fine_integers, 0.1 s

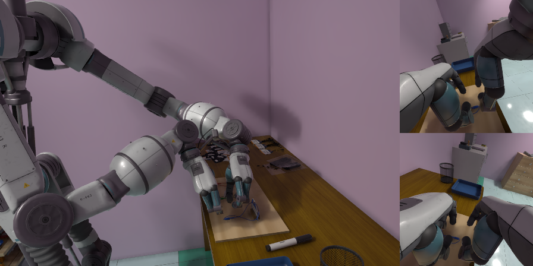R 584 -80 63, 30 14 -94, 12 -99 -10, 17, tips 24 32 133, 25 85 135, 9 55 93. L 627 -66 56, -24 -23 -94, -33 93 -14, 12, tips 24 -35 134, 26 -81 135, 9 -54 93. Base. Camera 606 -849 535, -8 96 -28, 99 6 -8
58370,-7950,6289,-29775,-1538,-4776,1737,2363,3197,13332,2533,8478,13527,883,5470,9315,62684,-6582,5594,4511,-28096,2754,1207,2433,-3547,13353,2588,-8146,13524,891,-5440,9320,0,0,0

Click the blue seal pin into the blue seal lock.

56518,-9362,8303,-29775,-2425,-4983,3042,2369,2292,13490,2382,9336,13632,885,5475,9243,62174,-6196,7500,4567,-28123,2798,2628,2382,-2442,13404,2439,-9200,13574,851,-5366,9269,-3,6,-1
